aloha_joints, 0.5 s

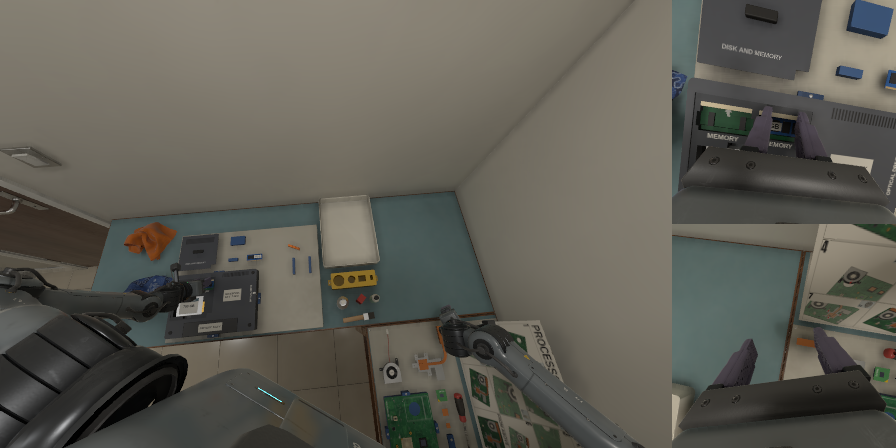R joints 45 57 -97 106 -38 -61 -21, 367 -345 178, 35 -31 -88, -64 -77 1, 80. L joints -29 70 -57 83 19 -17 -75, 100 568 67, 33 19 -93, 50 -86 0, 34. Torso joints 706. Base. Head 25 68. Camera 212 24 1014, 34 16 -93, 42 -91 0
[-0.500, 1.218, -1.002, 1.443, 0.338, -0.293, -1.313, 0.36, 0.779, 1.001, -1.685, 1.850, -0.667, -1.058, -0.368, 0.85, 0.706, 0.000, 0.000, 0.000, 0.437, 1.186]

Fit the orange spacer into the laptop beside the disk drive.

[-0.491, 1.312, -0.949, 1.657, 0.236, -0.491, -1.174, 0.25, 0.779, 1.002, -1.685, 1.850, -0.667, -1.058, -0.369, 0.85, 0.706, 0.000, 0.000, 0.000, 0.436, 1.186]
